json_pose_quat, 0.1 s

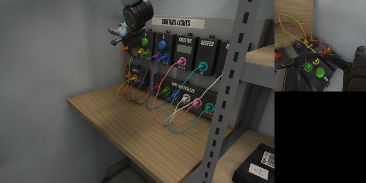R 780 211 285, 34 73 -59, -14 66 74, 17, tips 0 -21 158, 30 119 162, 0 19 160, -30 123 159. Camera 255 -535 447, 57 71 -40, 79 -62 3
{"arm": {"position": [0.780, 0.211, 0.285], "rotation": [0.189, 0.007, 0.891, 0.413], "gripper": 0.017, "thumb": [0.000, -0.021, 0.158], "index": [0.030, 0.119, 0.162], "middle": [0.000, 0.019, 0.160], "ring": [-0.030, 0.123, 0.159]}}

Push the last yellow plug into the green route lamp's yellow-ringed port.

{"arm": {"position": [0.741, 0.204, 0.291], "rotation": [0.185, 0.005, 0.892, 0.413], "gripper": 0.016, "thumb": [0.000, -0.020, 0.158], "index": [0.030, 0.125, 0.156], "ring": [-0.030, 0.125, 0.157]}}
